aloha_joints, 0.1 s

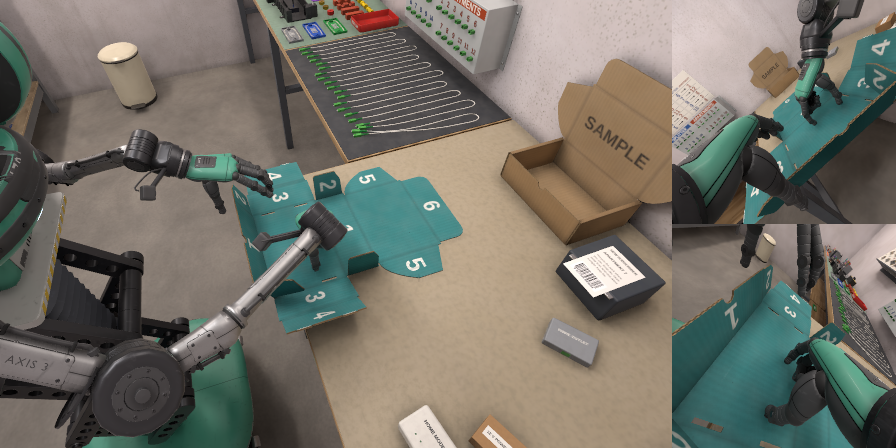R joints 45 21 -49 73 73 -70 -58, 497 -28 16, 1 0 -100, 4 100 0, 48, tips 15 4 123, 15 89 124, 6 44 74, -10 40 65, -22 39 59. L joints -19 15 -20 136 -9 -55 17, 387 98 83, 35 -7 -93, -91 20 -36, 96, tips 15 12 123, 21 -106 124, 4 -106 125, -12 -107 121, -28 -104 102. Torso joints 341. Base. Camera 419 -531 693, 17 62 -76, 95 -30 -4
[-0.331, 0.270, -0.357, 2.376, -0.160, -0.953, 0.301, 1.00, 0.015, 0.012, 0.123, 0.021, -0.106, 0.124, 0.004, -0.106, 0.125, -0.012, -0.107, 0.121, -0.028, -0.104, 0.102, 0.779, 0.361, -0.847, 1.275, 1.278, -1.225, -1.011, 0.50, 0.015, 0.004, 0.123, 0.015, 0.089, 0.124, 0.006, 0.044, 0.074, -0.010, 0.040, 0.065, -0.022, 0.039, 0.059, 0.341, 0.000, 0.000, 0.000]

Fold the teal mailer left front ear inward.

[-0.279, 0.264, -0.297, 2.296, -0.138, -0.933, 0.315, 1.00, 0.015, 0.012, 0.124, 0.021, -0.106, 0.125, 0.004, -0.106, 0.125, -0.012, -0.107, 0.122, -0.028, -0.104, 0.103, 0.772, 0.354, -0.849, 1.246, 1.283, -1.215, -1.038, 0.47, 0.013, 0.007, 0.123, 0.016, 0.089, 0.124, 0.006, 0.044, 0.074, -0.010, 0.040, 0.065, -0.021, 0.039, 0.059, 0.340, 0.000, 0.000, 0.000]
